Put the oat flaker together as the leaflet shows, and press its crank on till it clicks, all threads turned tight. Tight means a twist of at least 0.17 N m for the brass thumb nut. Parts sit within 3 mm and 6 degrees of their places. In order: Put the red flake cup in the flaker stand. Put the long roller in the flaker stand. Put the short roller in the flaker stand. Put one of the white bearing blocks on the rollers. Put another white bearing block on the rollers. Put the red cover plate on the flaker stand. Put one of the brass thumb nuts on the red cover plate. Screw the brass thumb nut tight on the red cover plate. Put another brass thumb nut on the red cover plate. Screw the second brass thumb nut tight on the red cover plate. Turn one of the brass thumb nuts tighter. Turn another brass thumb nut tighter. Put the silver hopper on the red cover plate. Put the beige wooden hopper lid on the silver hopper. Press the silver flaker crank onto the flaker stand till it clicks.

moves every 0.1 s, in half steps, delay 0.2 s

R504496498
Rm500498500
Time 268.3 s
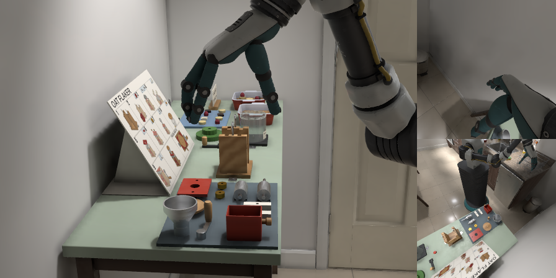C519 R508553432500600500402500480096t515488623i521606624m504606625r487607622l472604602e576568448

Ri498500500m500481499r500489501l500498501
Ri496500500m500456485r500458494l502476507
Ri495500500m502446462r502437467l506446496
Rm502461457r503451448l507440468
Ri498500500m502484470l505463455
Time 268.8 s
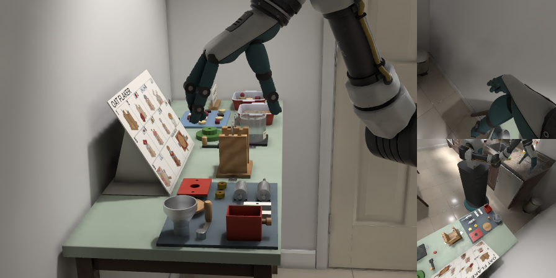C519 R509553432500600500402500480091t515488623i519605624m504582622r487588622l472597606e576568448

Rl501490466
Rm500499494
Rm500500496r500500498l500502495
R503492497m500500497r500501496l501501497
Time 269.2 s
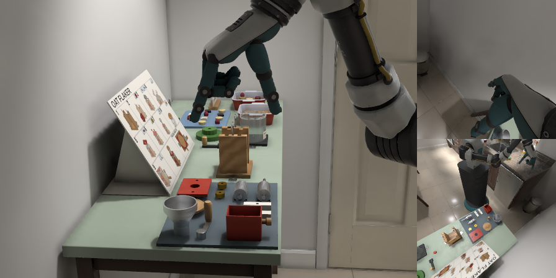C519 R509553432500600500402500480072t515488623i515605624m506544579r490539571l479538566e576568448

R504480498r500501496e502484501
R504464498r500500498l500500499e505466504
R506448500r500500499e506450505
R506440500e506442505
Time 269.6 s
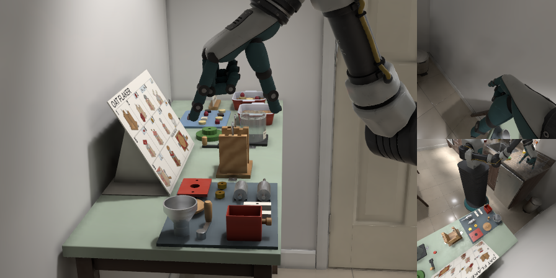C519 R508552432500600500402500480072t515488623i515606624m506544574r490540567l479539560e576567448

R504444498e506444505
R501446498e505446504
R500454497e505452504
R500456497e505454504
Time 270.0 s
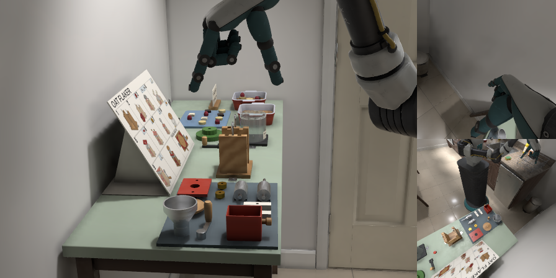C519 R509539433500600500402500480072t515488623i515606624m506544574r490540566l479539560e577553449

R503456497e504456501
R503456497e504458501
R503458497e504458501
R503456497e503456503
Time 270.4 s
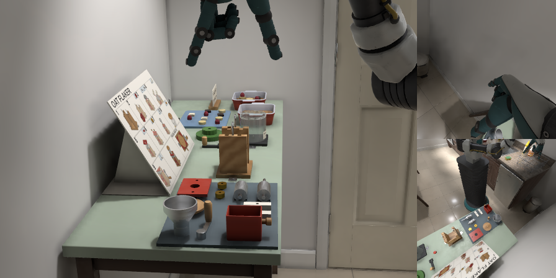C519 R509532432500600500402500480072t515488623i515606624m506544574r490540566l479539560e578546450

R501458498e502460501
R501464498e502464501
R504474498e504474498
R504484498
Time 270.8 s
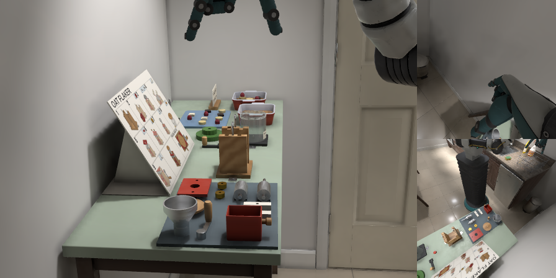C519 R508524432500600500402500480072t515488623i515606624m506544574r490540566l479539560e578537450

hold
R503502497
hold
hold
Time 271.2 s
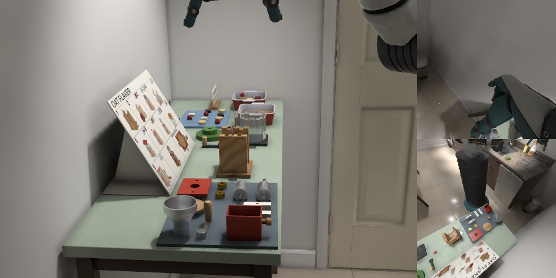C519 R508521432500600500402500480072t515488623i515606624m506544574r490540566l479539560e579534450

hold
R503496500
R500504503498504499500
R495518512496512499500
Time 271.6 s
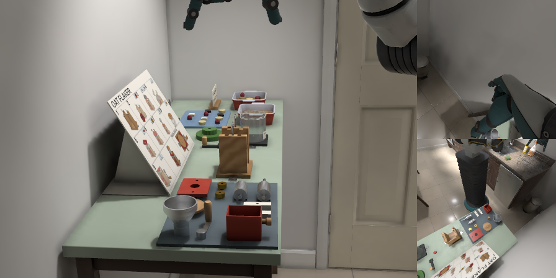C519 R508521432500600500402500480072t515488623i515606624m506544574r490540566l479539560e579534450

R490534523493520496500
R484550536488528495500
R481566549487538494500
R481582561484546494500
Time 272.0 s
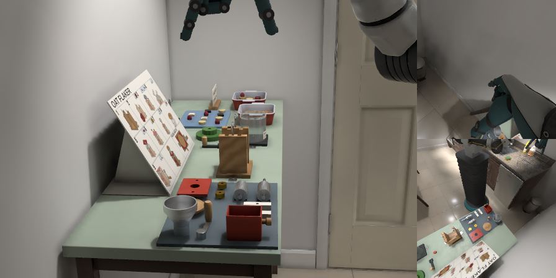C519 R507526436502600496401502489072t515488623i515606624m506544574r490540566l479539560e578537451

R485594569484552494500
R490604579484556494500
R496610587484560494500
R503614593486564495500
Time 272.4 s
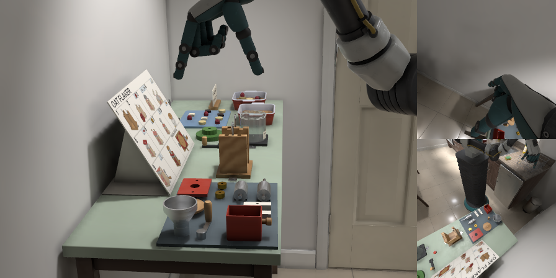C519 R502546450503598483403507525072t515488623i515606624m506544574r490540566l479539560e578555457

R512614598489566498500
R521608601492566501500
R529602600493564505500
R538592597495560506500
